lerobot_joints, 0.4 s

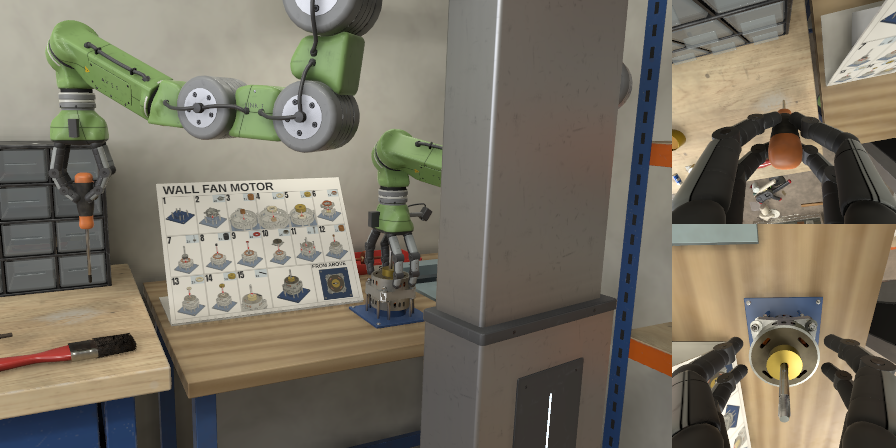R joints -29 -49 57 94 47 -129 -97, 292 -80 89, 0 0 -100, -99 13 0, 90, tips 18 -53 146, 18 53 147, -18 53 147, -18 -53 147. L joints 34 8 73 34 115 154 148, 484 473 269, 0 0 -100, -38 -93 0, 7, tips 19 13 146, 18 -11 146, -18 -10 146, -18 12 146. Torso joints 844. Base. Camera -663 665 423, 83 -53 -19, -54 -84 1
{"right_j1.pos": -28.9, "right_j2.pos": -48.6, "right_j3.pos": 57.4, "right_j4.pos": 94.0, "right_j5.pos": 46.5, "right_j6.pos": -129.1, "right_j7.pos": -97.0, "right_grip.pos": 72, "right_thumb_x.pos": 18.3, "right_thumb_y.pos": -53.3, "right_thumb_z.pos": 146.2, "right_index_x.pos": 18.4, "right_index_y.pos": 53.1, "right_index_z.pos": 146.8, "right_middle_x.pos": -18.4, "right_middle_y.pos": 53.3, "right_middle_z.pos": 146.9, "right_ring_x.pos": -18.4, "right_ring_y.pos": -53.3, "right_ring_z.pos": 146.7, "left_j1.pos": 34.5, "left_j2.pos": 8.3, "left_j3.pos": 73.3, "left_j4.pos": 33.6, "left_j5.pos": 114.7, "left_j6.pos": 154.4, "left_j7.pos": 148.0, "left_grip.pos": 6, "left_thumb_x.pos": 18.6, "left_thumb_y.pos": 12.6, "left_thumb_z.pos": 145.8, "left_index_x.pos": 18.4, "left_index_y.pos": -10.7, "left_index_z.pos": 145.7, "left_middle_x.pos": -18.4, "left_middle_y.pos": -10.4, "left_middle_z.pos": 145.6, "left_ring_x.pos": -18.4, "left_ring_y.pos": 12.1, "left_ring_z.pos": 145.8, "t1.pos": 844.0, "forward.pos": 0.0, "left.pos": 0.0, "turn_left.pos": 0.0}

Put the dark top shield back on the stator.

{"right_j1.pos": -34.6, "right_j2.pos": -50.2, "right_j3.pos": 70.2, "right_j4.pos": 88.8, "right_j5.pos": 54.1, "right_j6.pos": -140.1, "right_j7.pos": -83.2, "right_grip.pos": 72, "right_thumb_x.pos": 18.8, "right_thumb_y.pos": -53.0, "right_thumb_z.pos": 146.2, "right_index_x.pos": 18.4, "right_index_y.pos": 53.3, "right_index_z.pos": 146.7, "right_middle_x.pos": -18.4, "right_middle_y.pos": 54.2, "right_middle_z.pos": 146.7, "right_ring_x.pos": -18.4, "right_ring_y.pos": -53.5, "right_ring_z.pos": 146.5, "left_j1.pos": 34.5, "left_j2.pos": 8.4, "left_j3.pos": 73.3, "left_j4.pos": 33.5, "left_j5.pos": 114.6, "left_j6.pos": 154.5, "left_j7.pos": 147.9, "left_grip.pos": 0, "left_thumb_x.pos": 17.4, "left_thumb_y.pos": 3.6, "left_thumb_z.pos": 142.6, "left_index_x.pos": 20.4, "left_index_y.pos": 6.3, "left_index_z.pos": 137.0, "left_middle_x.pos": -16.4, "left_middle_y.pos": 7.5, "left_middle_z.pos": 136.9, "left_ring_x.pos": -16.4, "left_ring_y.pos": -8.9, "left_ring_z.pos": 135.8, "t1.pos": 843.5, "forward.pos": -0.1, "left.pos": 0.0, "turn_left.pos": 0.0}
